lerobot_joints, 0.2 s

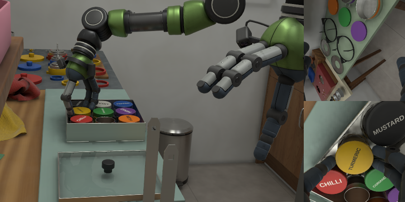R joints 20 7 75 38 -69 104, 520 -315 72, -1 -1 -100, -69 -72 2, 54, tips 0 -36 145, 12 34 146, -12 34 146. L joints 26 -23 138 0 -111 0, 369 360 286, 62 31 -72, -65 -31 -69, 126, tips 0 75 145, 12 -74 147, -12 -74 147. Torso joints 826. Base. Camera 593 815 457, -22 -93 -30, -97 21 7
{"right_j1.pos": 19.9, "right_j2.pos": 7.1, "right_j3.pos": 75.1, "right_j4.pos": 38.0, "right_j5.pos": -69.0, "right_j6.pos": 104.0, "right_grip.pos": 42, "right_thumb_x.pos": 0.0, "right_thumb_y.pos": -36.4, "right_thumb_z.pos": 144.9, "right_index_x.pos": 11.5, "right_index_y.pos": 34.2, "right_index_z.pos": 146.4, "right_middle_x.pos": -11.5, "right_middle_y.pos": 34.2, "right_middle_z.pos": 146.4, "left_j1.pos": 25.6, "left_j2.pos": -23.1, "left_j3.pos": 137.6, "left_j4.pos": -0.2, "left_j5.pos": -110.5, "left_j6.pos": 0.1, "left_grip.pos": 100, "left_thumb_x.pos": 0.0, "left_thumb_y.pos": 75.2, "left_thumb_z.pos": 145.4, "left_index_x.pos": 11.5, "left_index_y.pos": -74.1, "left_index_z.pos": 146.5, "left_middle_x.pos": -11.5, "left_middle_y.pos": -74.1, "left_middle_z.pos": 146.5, "t1.pos": 826.2, "forward.pos": 0.0, "left.pos": 0.0, "turn_left.pos": 0.0}

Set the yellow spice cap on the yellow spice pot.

{"right_j1.pos": 20.0, "right_j2.pos": 6.9, "right_j3.pos": 76.4, "right_j4.pos": 37.8, "right_j5.pos": -69.9, "right_j6.pos": 104.7, "right_grip.pos": 45, "right_thumb_x.pos": 0.0, "right_thumb_y.pos": -37.5, "right_thumb_z.pos": 144.9, "right_index_x.pos": 11.5, "right_index_y.pos": 35.5, "right_index_z.pos": 146.4, "right_middle_x.pos": -11.5, "right_middle_y.pos": 35.4, "right_middle_z.pos": 146.3, "left_j1.pos": 25.6, "left_j2.pos": -23.1, "left_j3.pos": 137.6, "left_j4.pos": -0.3, "left_j5.pos": -110.5, "left_j6.pos": 0.1, "left_grip.pos": 100, "left_thumb_x.pos": 0.0, "left_thumb_y.pos": 75.2, "left_thumb_z.pos": 145.4, "left_index_x.pos": 11.5, "left_index_y.pos": -74.1, "left_index_z.pos": 146.5, "left_middle_x.pos": -11.5, "left_middle_y.pos": -74.1, "left_middle_z.pos": 146.5, "t1.pos": 826.2, "forward.pos": -0.1, "left.pos": 0.1, "turn_left.pos": 0.0}
